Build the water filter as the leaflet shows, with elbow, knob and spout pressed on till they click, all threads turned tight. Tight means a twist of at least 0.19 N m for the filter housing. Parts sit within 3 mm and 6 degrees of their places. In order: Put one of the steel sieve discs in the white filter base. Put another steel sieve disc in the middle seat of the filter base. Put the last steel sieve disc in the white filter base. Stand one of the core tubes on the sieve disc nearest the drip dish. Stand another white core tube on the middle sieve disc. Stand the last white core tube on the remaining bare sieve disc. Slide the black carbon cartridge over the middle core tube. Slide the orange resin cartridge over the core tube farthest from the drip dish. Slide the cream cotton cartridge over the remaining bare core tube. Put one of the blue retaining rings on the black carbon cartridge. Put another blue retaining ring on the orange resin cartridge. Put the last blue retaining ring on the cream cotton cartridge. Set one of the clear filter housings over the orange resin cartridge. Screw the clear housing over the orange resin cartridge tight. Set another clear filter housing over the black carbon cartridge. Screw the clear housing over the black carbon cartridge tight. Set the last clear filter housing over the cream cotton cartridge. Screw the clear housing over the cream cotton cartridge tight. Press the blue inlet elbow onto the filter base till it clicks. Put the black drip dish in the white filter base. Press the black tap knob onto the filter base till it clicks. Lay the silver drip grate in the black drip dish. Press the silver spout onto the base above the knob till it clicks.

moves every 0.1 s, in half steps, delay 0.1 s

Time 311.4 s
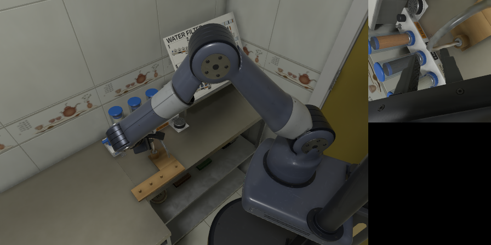C545 R468660399517572567527562426034e517558361

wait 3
R507508511500502502500
R510518519
R511526528500502500500
R511530529
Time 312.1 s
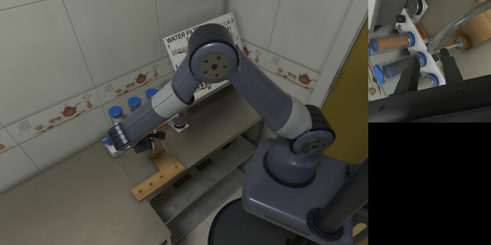C545 R469662402517572567525562426034e516559363

R509526525
R506516517
R505508509
hold
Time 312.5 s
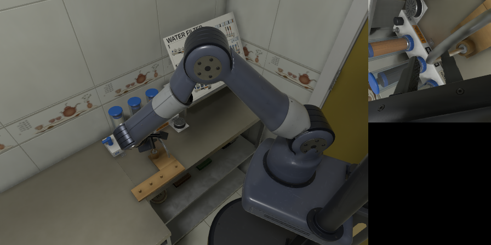C545 R470668407517572567525562426034e514561365

hold
R502498500500500500466
hold
hold
